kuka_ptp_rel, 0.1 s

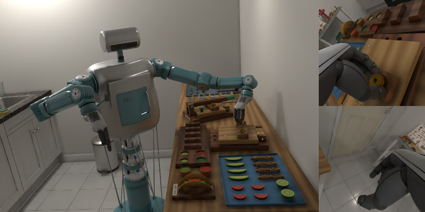R joints 79 63 -58 95 -115 76 -134, 563 -375 276, 3 16 -99, 97 -25 -1, 29, tips 15 17 124, 15 77 125, 6 43 74. L joints 60 43 -23 41 79 -97 -91, 522 441 107, 0 1 -100, -24 97 2, 23, tips 15 -23 124, 24 -61 125, 6 -61 125. Torso joints 368. Base. Camera 1511 -749 734, -79 53 -31, 58 81 -11

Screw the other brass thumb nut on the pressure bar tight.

R: GRIP(28.2)
L: GRIP(26.2)
L: SET_thumb({thumb_x 0.2, thumb_y 1.6, thumb_z 0.2})
L: SET_index({index_x 0.2, index_y -1.8, index_z 0.0})
L: SET_middle({middle_x 0.0, middle_y -2.1, middle_z 0.1})
